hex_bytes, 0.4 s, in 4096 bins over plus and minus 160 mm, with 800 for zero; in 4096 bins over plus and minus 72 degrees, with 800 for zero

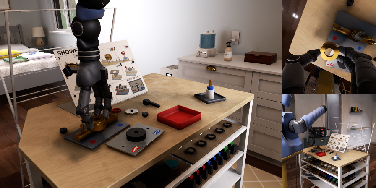R -148 306 668, 0 100 0, 30 0 95, 49, tips 0 -36 176, 15 36 178, -15 34 178. Camera 420, -1 33 94, 100 4 0

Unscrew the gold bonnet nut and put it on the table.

6AC59EA707F980097AC6A800800800800800800800800800
